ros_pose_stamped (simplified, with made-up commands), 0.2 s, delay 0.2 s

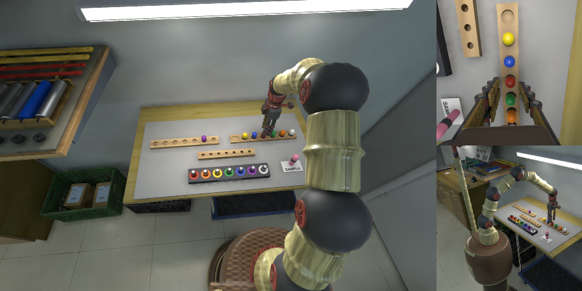R 670 -35 91, -1 0 -100, 99 12 -1, 40. Camera 52 193 861, 55 2 -84, 3 -100 0
pose: {position: {x: 0.6699, y: -0.0353, z: 0.0910}, orientation: {x: -0.664, y: -0.748, z: 0.004, w: 0.002}}
gripper: {position: 0.0403}

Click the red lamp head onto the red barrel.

pose: {position: {x: 0.6723, y: -0.0359, z: 0.0904}, orientation: {x: -0.664, y: -0.748, z: 0.002, w: -0.001}}
